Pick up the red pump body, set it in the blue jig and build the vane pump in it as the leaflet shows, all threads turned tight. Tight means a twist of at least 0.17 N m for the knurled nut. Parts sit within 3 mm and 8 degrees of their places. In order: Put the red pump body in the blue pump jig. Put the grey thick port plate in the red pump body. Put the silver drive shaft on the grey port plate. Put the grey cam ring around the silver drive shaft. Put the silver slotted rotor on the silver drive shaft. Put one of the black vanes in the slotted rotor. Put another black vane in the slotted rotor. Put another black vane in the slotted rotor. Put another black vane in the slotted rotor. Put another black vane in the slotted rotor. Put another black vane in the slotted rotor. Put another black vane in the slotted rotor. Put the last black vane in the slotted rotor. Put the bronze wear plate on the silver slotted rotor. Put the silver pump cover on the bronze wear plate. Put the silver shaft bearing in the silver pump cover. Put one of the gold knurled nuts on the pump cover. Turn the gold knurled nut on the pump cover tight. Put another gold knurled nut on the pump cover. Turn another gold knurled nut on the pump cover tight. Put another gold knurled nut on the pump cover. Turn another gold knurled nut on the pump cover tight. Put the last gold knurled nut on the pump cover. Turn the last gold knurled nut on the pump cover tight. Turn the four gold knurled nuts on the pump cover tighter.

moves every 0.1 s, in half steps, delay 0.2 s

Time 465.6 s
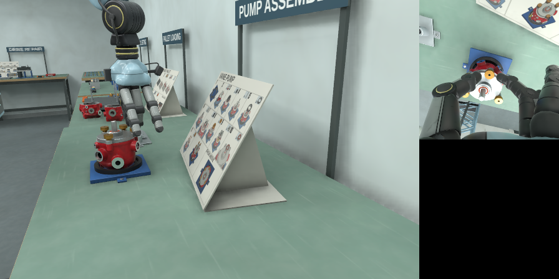C516 R449549469497600505553506416032t500471675i530619661m500526677r470619662e375396484

R405460520500544500500i500502499
R410498519501544501500
R430542514500540503500
R460566509500530503500e524512532
R483564505500516503500
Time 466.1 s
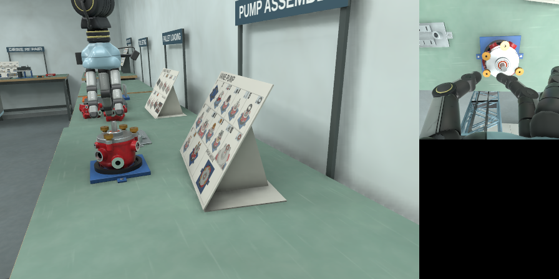C516 R429541473499600506524506403031t500471675i530625657m500526678r470625657e353386478

R494546500
R500528497
R501514499
hold
hold
